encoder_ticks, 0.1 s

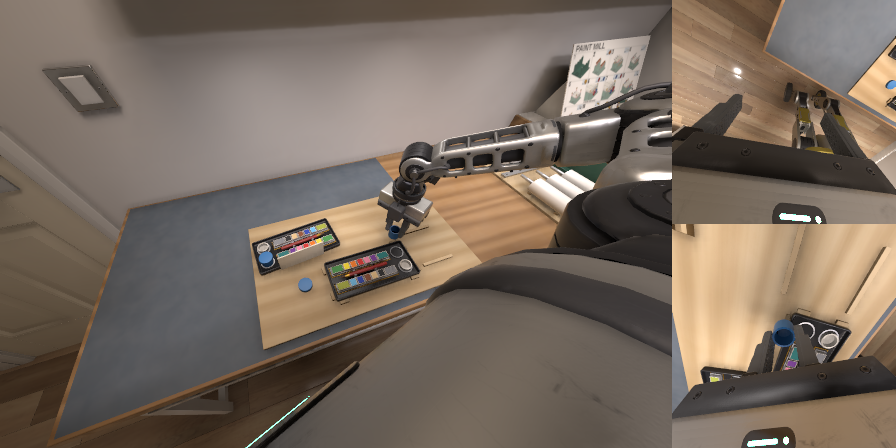R joints 71 84 -99 116 -105 66 -70, 322 -384 69, 0 0 -100, -97 -25 0, 28. L joints 103 79 -79 130 -72 107 -126, 300 300 321, 0 0 -100, 0 -100 0, 110. Torso joints 465. Base. Head -34 50. Camera 104 -43 533, 53 -36 -77, -56 -83 0
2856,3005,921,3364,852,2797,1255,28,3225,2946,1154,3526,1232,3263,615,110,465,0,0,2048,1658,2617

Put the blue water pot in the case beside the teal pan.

2841,3022,920,3400,837,2792,1385,0,3225,2946,1154,3526,1232,3263,615,110,465,0,0,2048,1658,2617
